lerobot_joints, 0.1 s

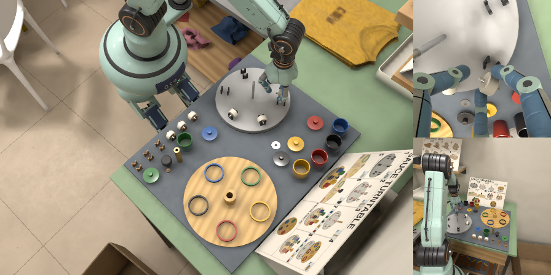R joints -17 15 106 -5 49 -10, 420 131 107, -1 -1 -100, 86 50 -1, 32, tips 0 -26 147, 19 11 152, -22 10 149. Torso joints 172. Base. Camera 797 -463 1171, -36 27 -89, 71 70 -7
{"j1.pos": -17.3, "j2.pos": 14.9, "j3.pos": 106.3, "j4.pos": -4.9, "j5.pos": 49.0, "j6.pos": -9.9, "grip.pos": 22, "thumb_x.pos": 0.0, "thumb_y.pos": -25.7, "thumb_z.pos": 146.8, "index_x.pos": 18.8, "index_y.pos": 11.2, "index_z.pos": 151.7, "middle_x.pos": -21.8, "middle_y.pos": 10.4, "middle_z.pos": 148.5, "t1.pos": 172.0, "forward.pos": 0.0, "left.pos": 0.0, "turn_left.pos": 0.0}

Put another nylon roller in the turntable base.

{"j1.pos": -17.6, "j2.pos": 16.8, "j3.pos": 106.5, "j4.pos": -4.6, "j5.pos": 46.4, "j6.pos": -9.7, "grip.pos": 12, "thumb_x.pos": 0.0, "thumb_y.pos": -25.7, "thumb_z.pos": 146.8, "index_x.pos": 13.5, "index_y.pos": 10.8, "index_z.pos": 150.4, "middle_x.pos": -18.0, "middle_y.pos": 10.0, "middle_z.pos": 147.6, "t1.pos": 172.0, "forward.pos": 0.0, "left.pos": -0.1, "turn_left.pos": 0.0}
